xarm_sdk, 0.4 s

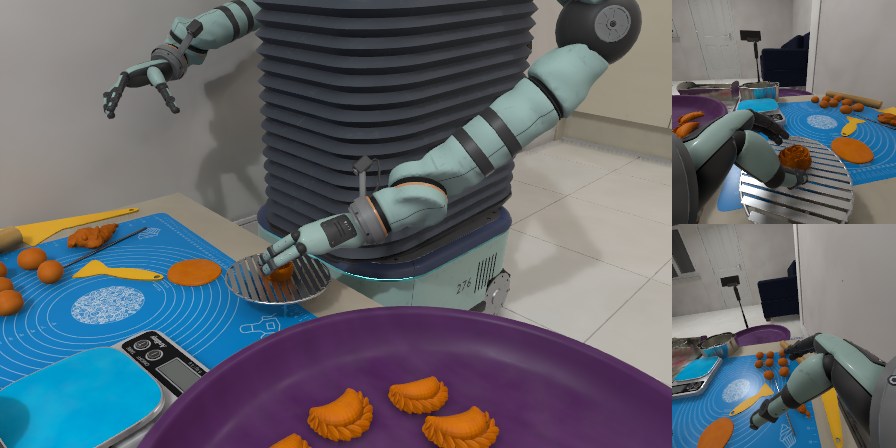R 386 -211 216, 34 73 -59, 92 -38 5, 81, tips 13 -10 103, 18 89 104, 3 90 105. L 375 136 72, 21 -71 -68, -98 -15 -14, 49, tips 12 -9 104, 18 -69 106, 3 -71 105. Camera 778 647 424, -64 -65 -42, -72 69 3
right.set_servo_cartesian([386.3, -211.0, 215.8, 175.4, -53.6, 71.1])
right.set_gripper_position(850)
right.move_thumb(12.6, -10.3, 103.3)
right.move_index(17.8, 89.0, 104.3)
right.move_middle(3.4, 89.6, 105.3)
left.set_servo_cartesian([374.7, 135.7, 71.9, -167.9, -46.3, -90.2])
left.set_gripper_position(514)
left.move_thumb(12.0, -8.7, 104.4)
left.move_index(17.6, -69.3, 105.6)
left.move_middle(3.5, -70.8, 105.1)

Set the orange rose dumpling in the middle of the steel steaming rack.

right.set_servo_cartesian([386.3, -211.1, 215.7, 175.5, -53.6, 71.0])
left.set_servo_cartesian([364.2, 169.4, 137.9, -167.8, -46.4, -90.3])
left.set_gripper_position(616)
left.move_thumb(12.5, -4.1, 104.5)
left.move_index(17.6, -74.5, 105.4)
left.move_middle(3.5, -75.3, 105.5)
